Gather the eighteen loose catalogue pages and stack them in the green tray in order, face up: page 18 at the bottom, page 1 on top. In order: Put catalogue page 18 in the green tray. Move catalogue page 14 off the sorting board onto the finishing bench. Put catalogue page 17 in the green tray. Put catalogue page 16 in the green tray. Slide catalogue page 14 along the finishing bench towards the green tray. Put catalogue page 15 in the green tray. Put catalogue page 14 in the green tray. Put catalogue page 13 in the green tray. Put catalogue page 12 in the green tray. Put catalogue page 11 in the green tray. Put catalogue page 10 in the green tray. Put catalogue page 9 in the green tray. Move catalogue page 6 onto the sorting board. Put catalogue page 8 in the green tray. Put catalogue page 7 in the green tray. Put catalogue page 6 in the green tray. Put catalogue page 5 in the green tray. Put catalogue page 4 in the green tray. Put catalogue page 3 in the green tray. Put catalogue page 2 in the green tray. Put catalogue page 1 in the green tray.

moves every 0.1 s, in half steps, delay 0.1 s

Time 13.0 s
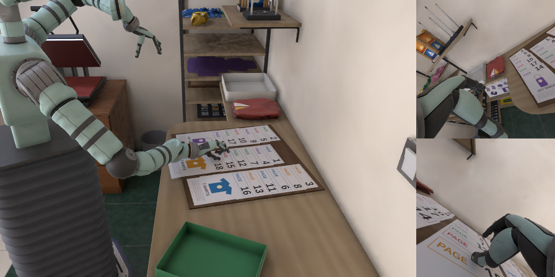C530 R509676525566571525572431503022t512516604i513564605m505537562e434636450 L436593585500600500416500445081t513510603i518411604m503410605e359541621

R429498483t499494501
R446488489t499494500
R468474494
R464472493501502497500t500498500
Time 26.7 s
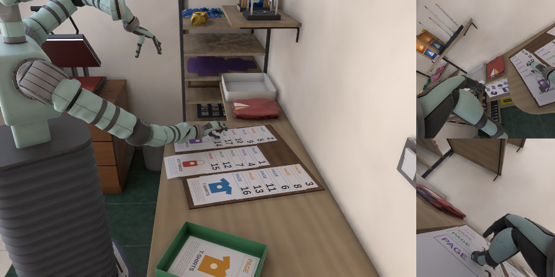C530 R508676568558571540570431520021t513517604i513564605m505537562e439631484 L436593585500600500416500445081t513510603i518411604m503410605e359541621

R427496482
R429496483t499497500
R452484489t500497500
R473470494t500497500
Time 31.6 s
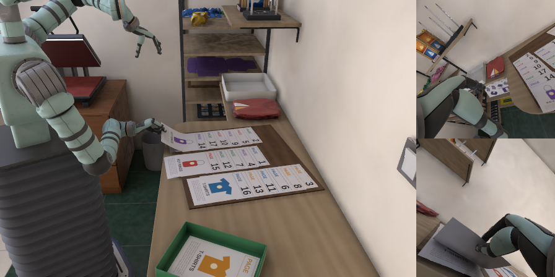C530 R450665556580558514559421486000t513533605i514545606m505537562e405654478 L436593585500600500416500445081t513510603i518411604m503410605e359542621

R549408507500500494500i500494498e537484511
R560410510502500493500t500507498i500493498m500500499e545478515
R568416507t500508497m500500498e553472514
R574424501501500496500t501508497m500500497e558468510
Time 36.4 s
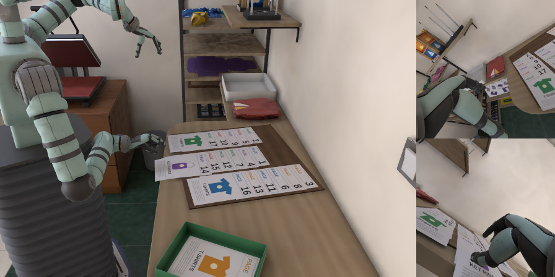C530 R454670530572566520568427495022t513515604i513564605m505537563e406653448 L436593585500600500416500445081t513510603i518411604m503410605e360542621

R582492570501494497500
R582494570502494499500
R585496571500494500500
R587498570499492503500
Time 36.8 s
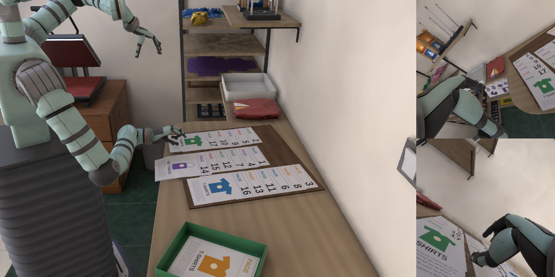C530 R471669544573565522567426496022t513515604i513564605m505537563e417650459 L436593585500600500416500445081t513510603i518411604m503410605e359541621

R586500568499492504500
R578504563500494506500
R566508554498494507500e536466564
R550510542498496507500
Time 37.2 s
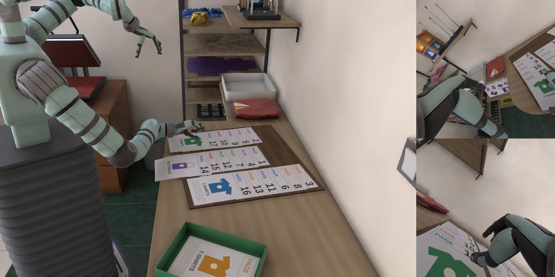C530 R489671560570567525569428500022t513515604i513564605m505537563e427644475 L436593585500600500416500445081t513510603i518411604m503410605e359541621

R535512529499498509500
R516518511
R503520501
R497512499500498500500
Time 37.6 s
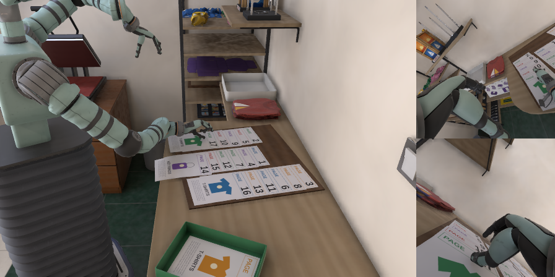C530 R496675565566571525572431502022t513515604i513564605m505537563e431639484 L436593585500600500416500445081t513510603i518411604m503410605e359541621

R495504497
R480500492
R463498489
R448498488
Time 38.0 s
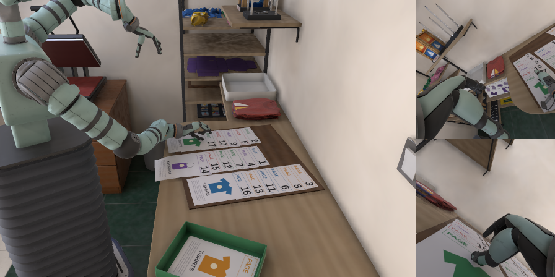C530 R492676564566571525573431502021t513517604i513564605m505537563e429641482 L436593585500600500416500445081t513510603i518411604m503410605e359541621

R439494487t500497500
R456480489
R473470494t500498500e501502489
R456478494501506496500t499500500e487510494
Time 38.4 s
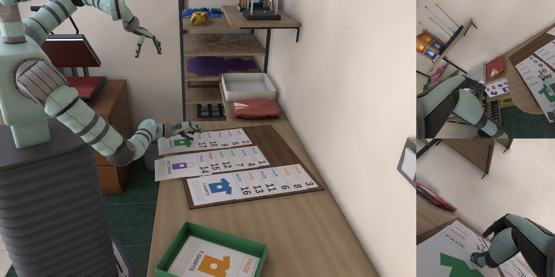C530 R483674562566571525573431503023t513514604i513564605m505537563e426644478 L436593585500600500416500445081t513510603i518411604m503410605e359541621

R430490487501510491500t500501500e465524497
R417498485503510491500
R413498487503510489500
R411498487503512489500
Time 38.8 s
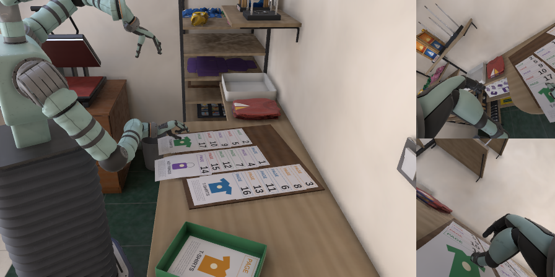C530 R468672559571566522569427497023t513515604i513564605m505537563e419649476 L436593585500600500416500445081t513510603i518411604m503410605e359541621

R413498487503512491500
R415500486503512491500
R420504487503510489500e439518508
R430522487502506493500e453512505
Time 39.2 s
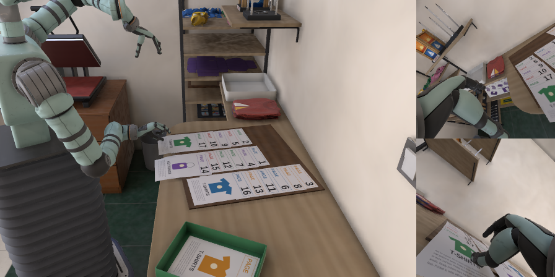C530 R447673556579559516561422489023t513515604i513564605m505537563e401656477 L436593585500600500416500445081t513510603i518411604m503410605e359542621

R448542490e466506505
R479552494e489500510
R508550499
R535530505
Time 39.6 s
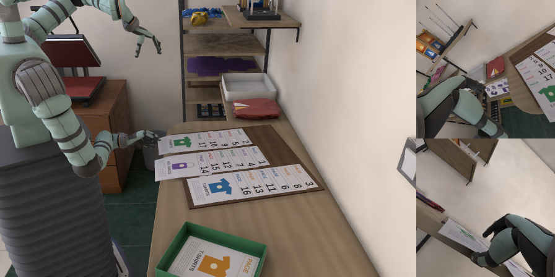C530 R441682555580558516560421488023t513515604i513564605m505537563e397656478 L436593585500600500416500445081t513510603i518411604m503410605e359541621

R550508511
R534498506
R511496501
hold
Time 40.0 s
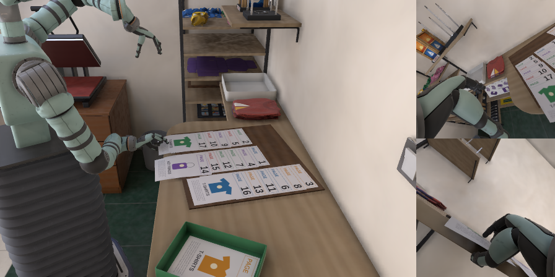C530 R449685556579559516561421488023t513515604i513564605m505537563e402655481 L436593585500600500416500445081t513510603i518411604m503410605e360542621

hold
R499492498500502500500t500503500i500497500
R502486499t500505500i500495500
R500480500
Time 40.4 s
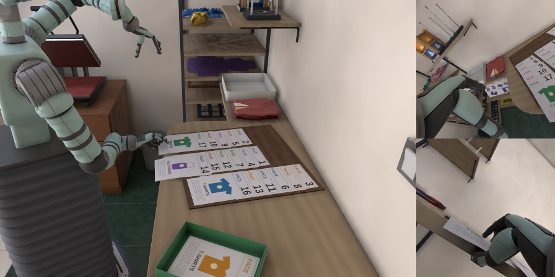C530 R449684556579559515561421488021t513516604i513562605m505537563e402655481 L436593585500600500416500445081t513510603i518411604m503410605e359541621

R497474499t500504500i500495500
R497472497t500504500i500495500
R497472497t500504500i500495500
R496476499t500504500i500495500e504500499
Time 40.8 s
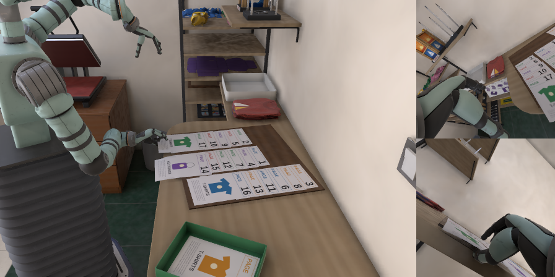C530 R449679556579559515561421488013t513521604i513556605m505537563e402655480 L436593585500600500416500445081t513510603i518411604m503410605e359541621

R496482499t500504500i500495500e504498501
R497486499t500504500i500495500e502500499
R497486499t500504500i501495500
R497488499t500504500i501495500
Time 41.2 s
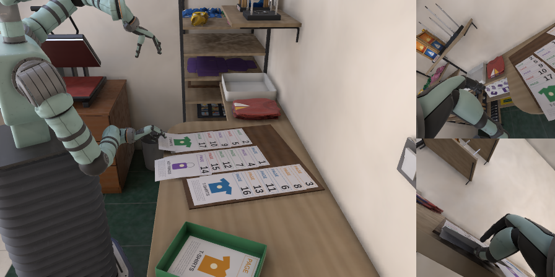C530 R448676556579559515561421488005t513526604i513550606m505537563e402655479 L436593585500600500416500445081t513510603i518411604m503410605e359541621

R497490499t500504500i501495500
R497488499t499505500i500495500
R499484498t499505500i500495499
R504468499500500494500t500505500i501494499
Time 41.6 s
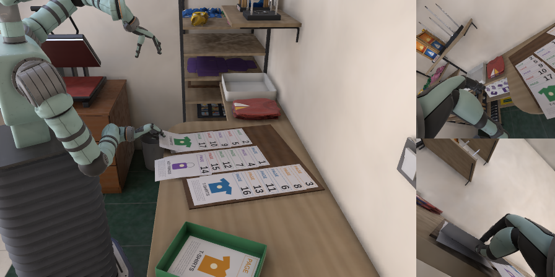C530 R448673556579559515561421488000t513531605i514545606m505537563e402655479 L436593585500600500416500445081t513510603i518411604m503410605e359541621

R513448500503502489500t500505500i501495499
R524428503503502484500t501506500
R535414505504498480500t500507499i500494498e537488503
R547412508506494479500m500500499e555482501
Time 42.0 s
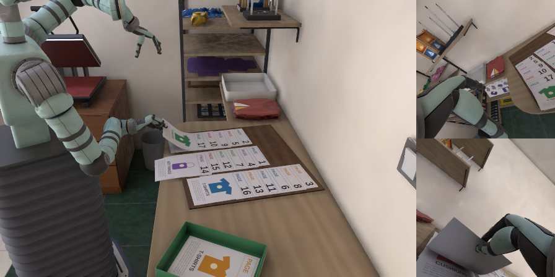C530 R452661557585551516553416486000t512532606i514543606m505537563e403655479 L436593585500600500416500445081t513510603i518411604m503410605e359542621

R558414508506490479500t501508497i501494498m500500498e564476496
R565420506504486482500m500500497e575468486
R571426499502482487500m500500497e584460474
R579432484503478491500e590450453
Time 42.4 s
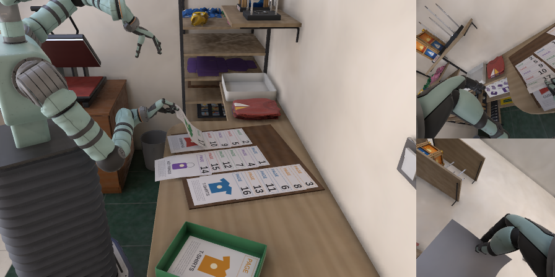C530 R466642559589538525542410487000t512531606i514543605m505537560e417650477 L436593585500600500416500445081t513510603i518411604m503410605e359541621

R581436465504476492500e587440431
R561442429501484497500m500500499e563448410
R537450397e534458394
R524460382501502497500e515460387
